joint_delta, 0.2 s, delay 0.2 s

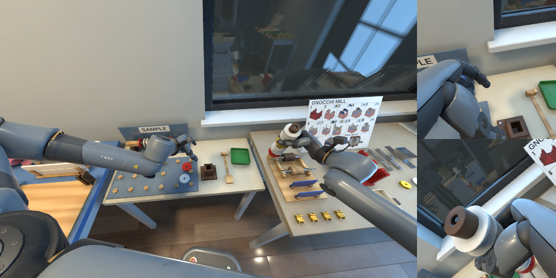R joints -8 73 -16 126 38 -13 110, 555 -225 308, 32 89 -34, 92 -38 -13, 6, tips 14 21 123, 23 43 121, 6 45 63, -14 42 57. L joints 75 82 -111 133 9 -44 144, 511 137 208, 13 -48 -87, -93 -37 7, 49, tips 17 -1 123, 28 -91 125, 6 -44 75, -13 -40 67. Torso joints 729. Head 8 47. Camera 129 11 715, 67 10 -73, 15 -99 0

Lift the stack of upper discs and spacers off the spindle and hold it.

R528430482536435403528494t505523495i498482489m500499500r500500500 L500501500501499500500501t500500500i500500500m500500500r500500500
